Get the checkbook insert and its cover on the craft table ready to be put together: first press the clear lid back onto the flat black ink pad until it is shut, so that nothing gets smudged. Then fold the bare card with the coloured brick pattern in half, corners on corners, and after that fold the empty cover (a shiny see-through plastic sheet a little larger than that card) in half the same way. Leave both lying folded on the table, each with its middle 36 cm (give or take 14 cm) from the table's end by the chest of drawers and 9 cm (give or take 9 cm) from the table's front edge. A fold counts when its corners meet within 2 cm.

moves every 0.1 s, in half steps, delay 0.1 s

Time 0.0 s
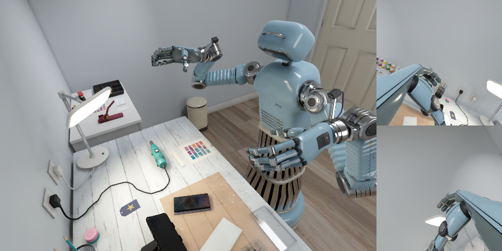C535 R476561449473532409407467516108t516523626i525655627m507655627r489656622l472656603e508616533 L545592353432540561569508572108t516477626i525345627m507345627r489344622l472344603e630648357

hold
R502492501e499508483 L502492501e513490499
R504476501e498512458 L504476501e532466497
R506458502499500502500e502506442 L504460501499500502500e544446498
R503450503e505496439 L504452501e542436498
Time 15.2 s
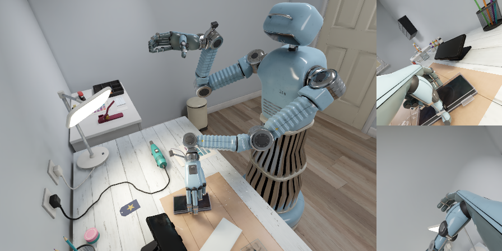C535 R476547449473532409407467516108t516523626i525655627m507655627r489656622l472656603e511616509 L488679371496600493493506600080t516460627i526364628m507364627r491437568l479439559e563633407

Lr500500503l501500502
hold
Ll501500502
Lt500501499
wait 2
L500488500
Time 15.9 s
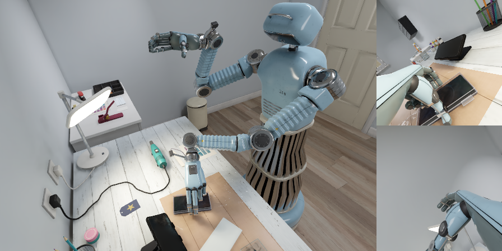C535 R476547449473532409407467516108t516523626i525655627m507655627r489656622l472656603e511616509 L488679371496600493493506600086t516462627i526360627m507360627r491437572l479439563e563633407

L499478502502500501500t500501500
L500470508506500502500
L501468519512500501500
L498472535521500500500
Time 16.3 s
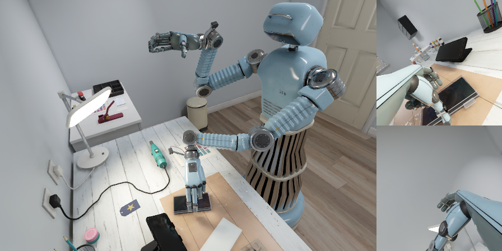C535 R476547449473532409407467516108t516523626i525655627m507655627r489656622l472656603e511616509 L488675372496600495493504600086t516462627i526360627m507360627r491437572l479439563e563632407

L496478545527500499500
L495490538525500501500
L499502527518500501500
L500512515
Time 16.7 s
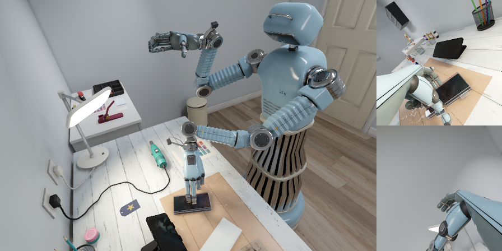C535 R476547449473532409407467516108t516523626i525655627m507655627r489656622l472656603e511616509 L487671380495599512493487599086t516463627i526360627m507360627r491437572l479439563e562631408

L501518504
L500518500
L500516500
L502514501
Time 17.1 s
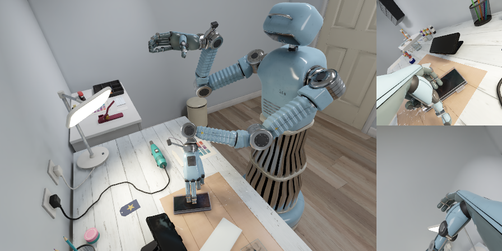C535 R476547449473532409407467516108t516523626i525655627m507655627r489656622l472656603e511616509 L487674382495599516493484598086t516463627i526360627m507360627r491437572l479439563e562632409

L502516501
hold
L502512501504500499500
Lm500499502
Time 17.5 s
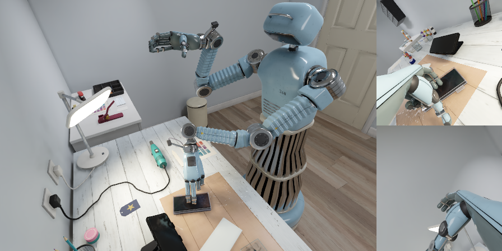C535 R476547449473532409407467516108t516523626i525655627m507655627r489656622l472656603e511616509 L487674382495599514493485599086t516463627i526360627m507360626r491437572l479439563e562632409

hold
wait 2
Lm500498502
hold
hold
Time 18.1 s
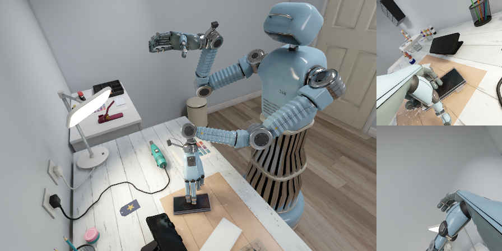C535 R476547449473532409407467516108t516523626i525655627m507655627r489656622l472656603e511616509 L487674382495599515493485599086t516463627i526360627m507360626r491437572l479439563e562631409

Lm500498502
L502510501
L502500501
L503490497502500501500m500498502
L504484485494500500500m500499502
